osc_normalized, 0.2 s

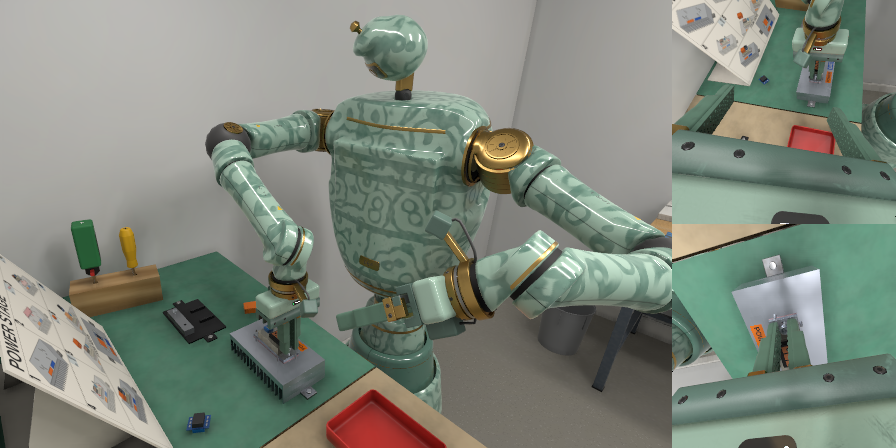R 446 30 78, 0 0 -100, 99 -12 0, 10. L 483 235 265, 20 -82 -54, -94 -1 -33, 110. Base. Camera 853 474 572, -71 -59 -38, -65 76 4

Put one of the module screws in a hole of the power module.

[0.002, 0.000, -0.029, 0.000, 0.000, 0.000, 0.87, 0.000, 0.000, 0.000, 0.000, 0.000, 0.000, -1.00, 0.000, 0.000, 0.000]
